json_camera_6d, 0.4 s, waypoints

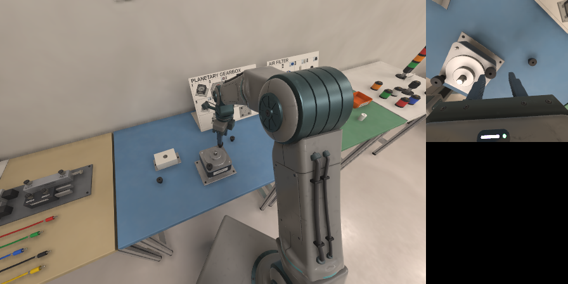R 43 -22 728, 0 64 77, 45 -69 57, 48. Base. Head 26 50. Camera 690, 0 -64 -77
{"arm": {"position": [0.043, -0.022, 0.728], "rotation": [-0.894, -0.341, 0.290, 0.448, -0.686, 0.573], "gripper": 0.048}, "base": [0.000, 0.000, 0.000], "head": [0.452, 0.873]}

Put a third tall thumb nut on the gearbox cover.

{"arm": {"position": [0.065, -0.043, 0.753], "rotation": [-0.902, 0.333, -0.274, -0.432, -0.692, 0.578], "gripper": 0.048}, "base": [0.000, 0.000, 0.000], "head": [0.451, 0.872]}
